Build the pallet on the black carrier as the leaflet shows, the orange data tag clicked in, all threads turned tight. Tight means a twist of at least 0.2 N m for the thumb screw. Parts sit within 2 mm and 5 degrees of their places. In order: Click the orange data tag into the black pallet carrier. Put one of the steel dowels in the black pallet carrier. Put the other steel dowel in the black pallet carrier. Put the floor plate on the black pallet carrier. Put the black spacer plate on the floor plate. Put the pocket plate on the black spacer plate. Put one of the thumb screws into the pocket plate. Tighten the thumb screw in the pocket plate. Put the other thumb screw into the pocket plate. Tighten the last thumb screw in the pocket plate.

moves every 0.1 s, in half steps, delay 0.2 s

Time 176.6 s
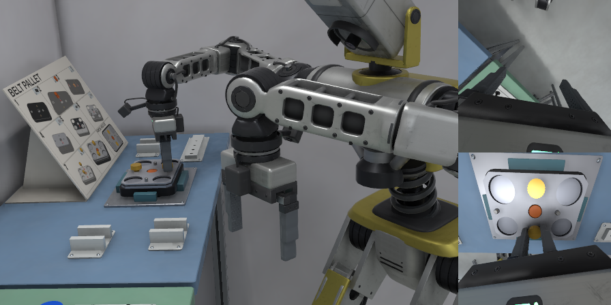C518 R458618583500600500493500600024e501565641 L505599447500600500558500419110e570556417

R503500500499612499500
R503500500499612499500e501504501
R503500500500614500500
R503500497500614500500
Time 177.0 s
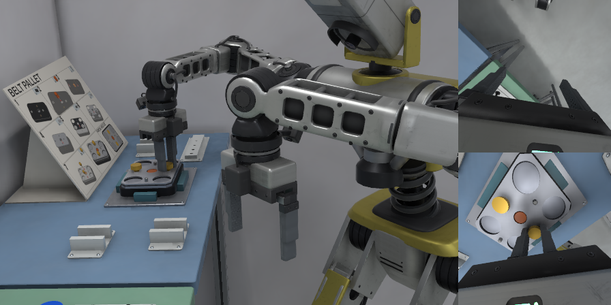C518 R458618583500600500576500565024e501565641 L505599447500600500558500419110e570556417

R501500499500604500500
R501500499499564501500
R501500499499524501500
hold
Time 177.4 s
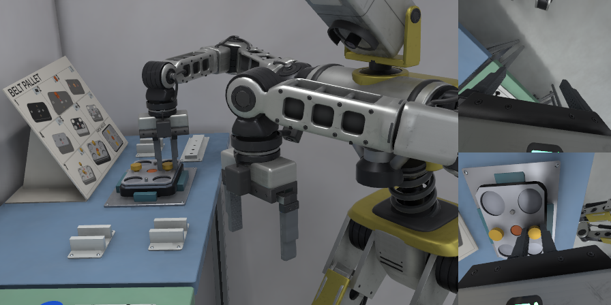C518 R458618583500600500600500501024e501564641 L505599447500600500558500419110e570556417

hold
R501500499500452500510
R501500499500406500500
R499500499499388501500e501506501
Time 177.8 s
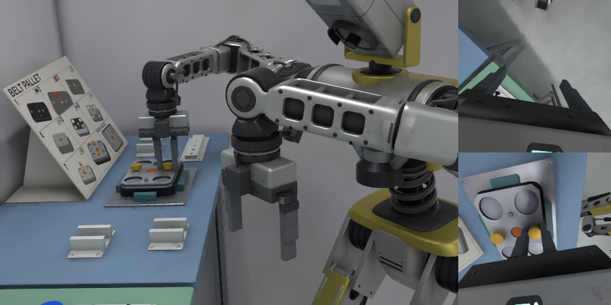C518 R458618583500600500599500511034e501564641 L505599447500600500558500419110e570556417

R499500499499388501500
R500500500500388500500
R500500500500388500500
R500500500500388500500
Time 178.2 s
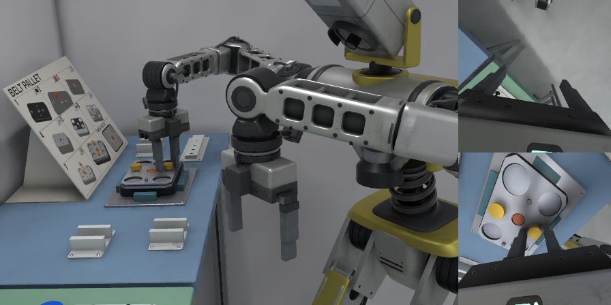C518 R458618583500600500567500575034e501565641 L505599447500600500558500419110e570556417

R500500500500388500500
R500500500500388500500e499508501
R500500500499388501500
R500500500499388501500
